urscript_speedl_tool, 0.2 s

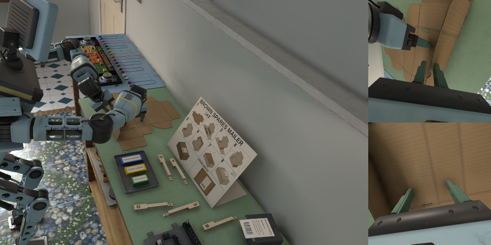R -135 1001 1268, -9 98 18, 89 0 45, 83. L -241 945 1254, 50 83 25, -74 56 -37, 20. Base. Camera 1017, 8 61 79, 99 -14 0

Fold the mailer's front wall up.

speedl(in_tool([0.000, 0.000, 0.000, 0.00, 0.00, 0.00]), a=5) # right
rq_move(61) # right
speedl(in_tool([-0.006, -0.023, 0.063, 0.12, -0.01, 0.01]), a=5) # left
rq_move(209) # left
set_base([0.002, 0.000, 0.00])
